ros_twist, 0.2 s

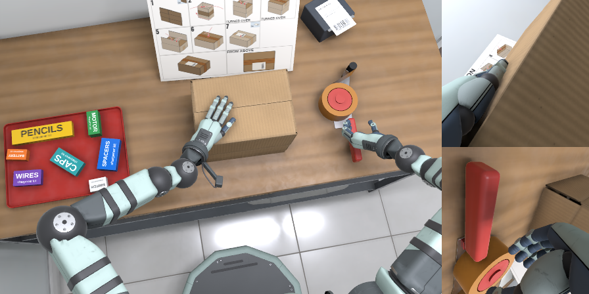R 516 -405 93, 81 -25 -53, 5 93 -36, 45, tips 13 11 104, 17 68 105, 3 68 106, -10 69 102. L 560 3 146, 36 -24 -90, -74 52 -43, 25, tips 46 -87 62, 23 -121 81, 4 -129 85, -15 -122 82. Base. Camera 231 59 1222, 25 -5 -97, -18 -98 1

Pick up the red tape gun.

right_twist: {linear: {x: -0.001, y: 0.002, z: -0.021}, angular: {x: 0.00, y: 0.00, z: 0.00}}
right_gripper: {position: 0.045}
right_thumb: {thumb_x: 0.000, thumb_y: 0.006, thumb_z: 0.000}
right_index: {index_x: 0.000, index_y: 0.000, index_z: 0.000}
right_middle: {middle_x: 0.000, middle_y: 0.000, middle_z: 0.000}
right_ring: {ring_x: 0.000, ring_y: -0.006, ring_z: 0.000}
left_twist: {linear: {x: 0.000, y: 0.000, z: 0.000}, angular: {x: 0.00, y: 0.00, z: 0.00}}
left_gripper: {position: 0.010}
left_thumb: {thumb_x: 0.000, thumb_y: 0.000, thumb_z: 0.000}
left_index: {index_x: -0.002, index_y: 0.006, index_z: 0.005}
left_middle: {middle_x: -0.004, middle_y: 0.005, middle_z: 0.000}
left_ring: {ring_x: 0.000, ring_y: 0.000, ring_z: 0.000}
cmd_vel: {linear: {x: 0.000, y: 0.000}, angular: {z: 0.00}}
